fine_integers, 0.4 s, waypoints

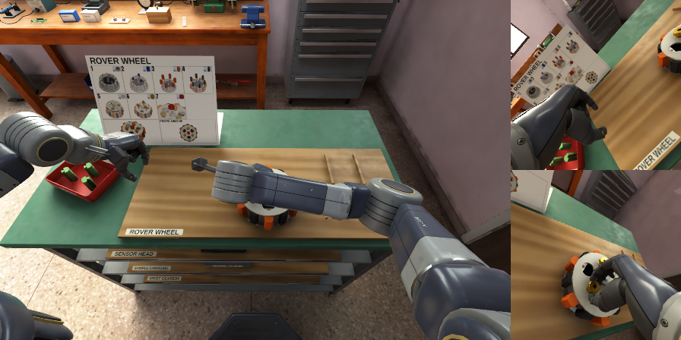R 451 5 94, -1 1 -100, 89 -46 -1, 20, tips 11 29 124, 23 64 125, 6 64 126, -10 42 56, -22 42 51. L 475 297 173, 0 0 -100, -96 26 0, 23, tips 15 -20 125, 15 -73 126, 7 -44 74, -10 -40 66, -21 -39 60. Base. Head 0 52. Camera 109 3 639, 61 0 -79, 0 -100 0
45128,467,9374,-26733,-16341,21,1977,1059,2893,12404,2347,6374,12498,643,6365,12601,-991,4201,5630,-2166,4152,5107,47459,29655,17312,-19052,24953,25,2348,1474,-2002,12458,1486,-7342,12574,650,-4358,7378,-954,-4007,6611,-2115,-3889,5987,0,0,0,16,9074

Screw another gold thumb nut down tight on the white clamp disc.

45179,515,9414,-19009,-24948,70,2692,1508,2585,12417,2411,6606,12492,636,6695,12538,-989,4090,6132,-2096,4051,5553,47424,29550,17358,-19050,24951,23,2323,1486,-2010,12459,1449,-7316,12579,644,-4294,7373,-959,-4010,6566,-2061,-3895,5995,6,9,2,28,9068
